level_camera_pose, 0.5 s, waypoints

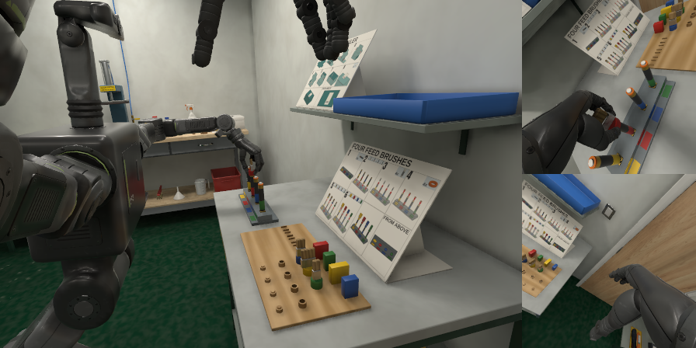R 7 -36 287, 1 100 0, 98 -1 21, 96, tips 15 -12 123, 21 106 124, 4 106 125, -13 107 122, -28 104 102. L -59 315 1138, 0 100 0, -94 0 34, 17, tips 20 -31 123, 25 -65 125, 4 -61 125, -10 -43 56, -22 -42 51. Base. Camera 462, -2 28 96, 100 7 0
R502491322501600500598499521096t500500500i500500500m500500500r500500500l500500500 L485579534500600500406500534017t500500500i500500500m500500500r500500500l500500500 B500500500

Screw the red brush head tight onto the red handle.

L485579534500600500407500537022t499503501i500499500m500497500
